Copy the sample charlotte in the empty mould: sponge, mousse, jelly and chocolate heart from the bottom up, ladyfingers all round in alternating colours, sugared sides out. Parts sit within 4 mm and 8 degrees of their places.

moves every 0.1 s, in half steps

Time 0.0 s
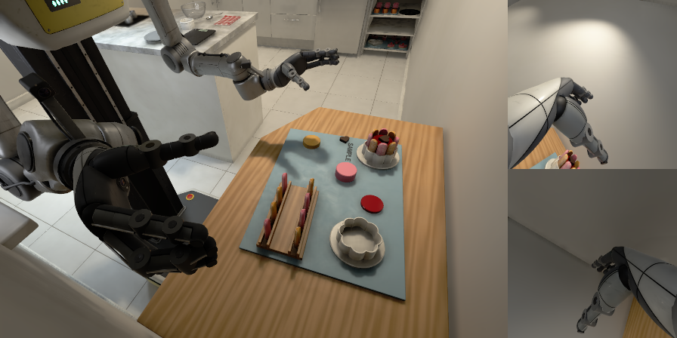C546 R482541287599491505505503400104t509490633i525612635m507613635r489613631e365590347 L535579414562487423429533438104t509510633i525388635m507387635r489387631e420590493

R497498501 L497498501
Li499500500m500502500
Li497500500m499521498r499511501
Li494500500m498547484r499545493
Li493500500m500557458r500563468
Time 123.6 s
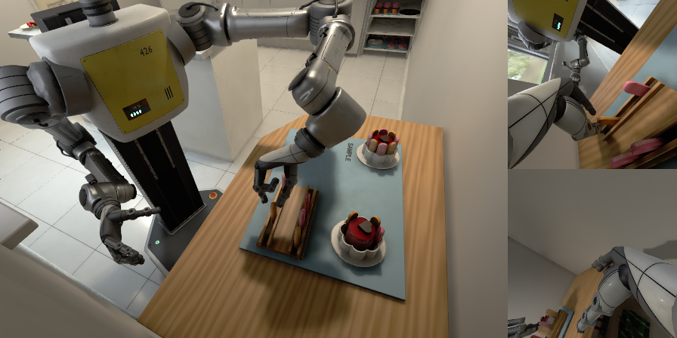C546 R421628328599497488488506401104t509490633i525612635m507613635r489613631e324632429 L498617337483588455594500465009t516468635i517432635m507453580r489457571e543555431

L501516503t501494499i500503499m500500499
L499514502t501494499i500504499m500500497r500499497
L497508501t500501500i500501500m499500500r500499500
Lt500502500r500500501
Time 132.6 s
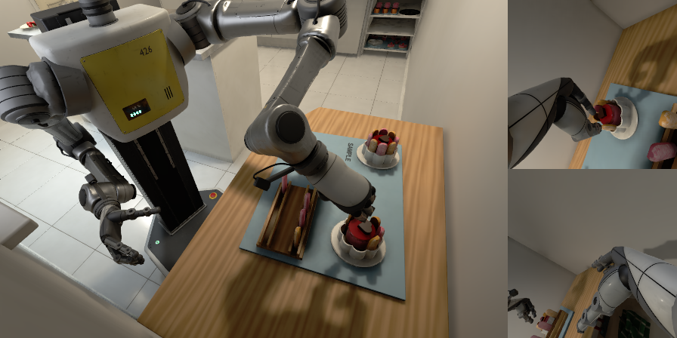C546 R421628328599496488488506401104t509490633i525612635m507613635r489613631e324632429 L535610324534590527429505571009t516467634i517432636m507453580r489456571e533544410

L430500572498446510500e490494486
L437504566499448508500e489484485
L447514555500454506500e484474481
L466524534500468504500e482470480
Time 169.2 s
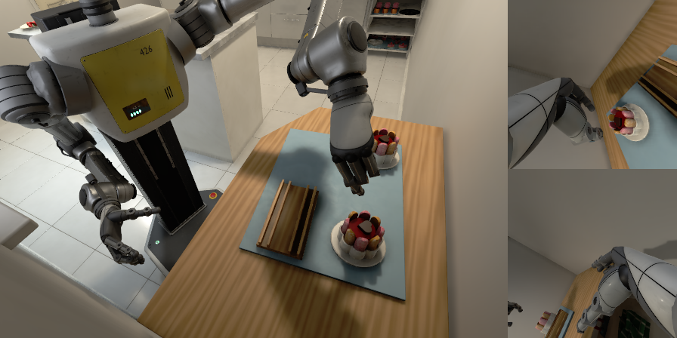C546 R421628328599497488488506401104t509490633i525612635m507613635r489613631e324632429 L540592328542590485532501595024t514477635i517421636m507453580r489457571e539524443

hold
hold
hold
hold
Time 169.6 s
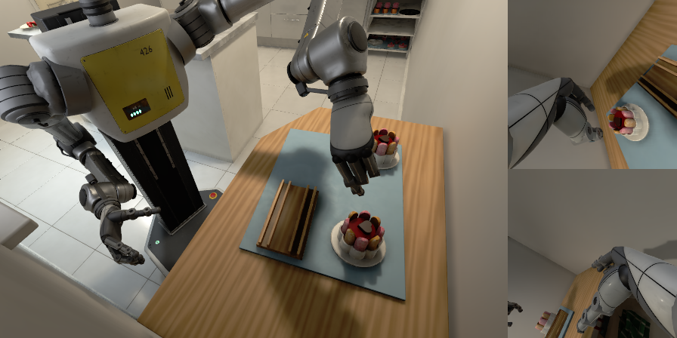C546 R421628328599497488488506401104t509490633i525612635m507613635r489613631e324632429 L540592328542590486531501595024t514477635i517421636m507453580r489457571e539524443

hold
hold
hold
hold
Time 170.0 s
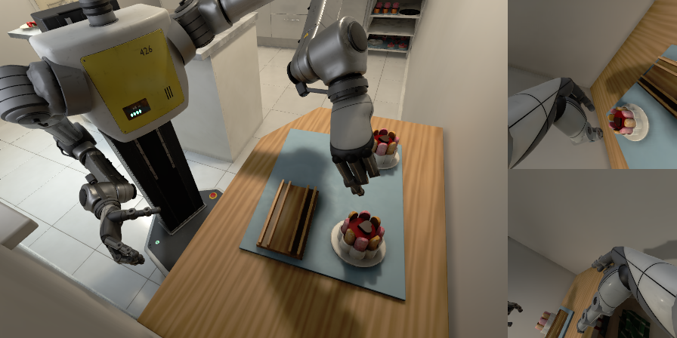C546 R421628328599497488488506401104t509490633i525612635m507613635r489613631e324632429 L540592328542590486531501595024t514477635i517421636m507453580r489457571e539524443

done
